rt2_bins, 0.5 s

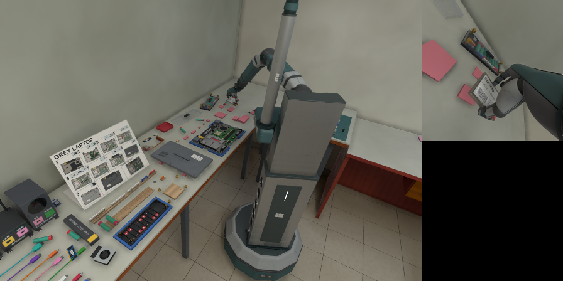R 704 289 903, 26 -23 -94, 66 76 0, 41, tips 15 9 125, 15 86 125, 6 45 62. Base. Camera -1045 412 1737, 81 1 -58, 5 -100 5

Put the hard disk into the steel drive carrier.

0 128 128 128 128 128 128 186 128 128 128 128 128 128 128 128 128 85 128 128
